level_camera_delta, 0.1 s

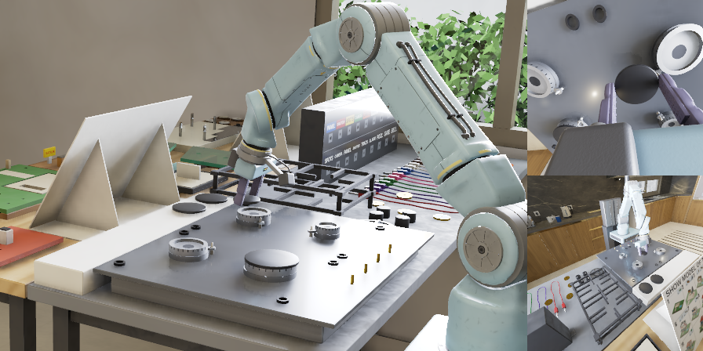R -23 458 1704, -23 97 12, 44 -1 90, 54. Base. Camera 585, 1 23 97, 100 -5 0

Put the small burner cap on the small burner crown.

R562497501500500500490 B500500500
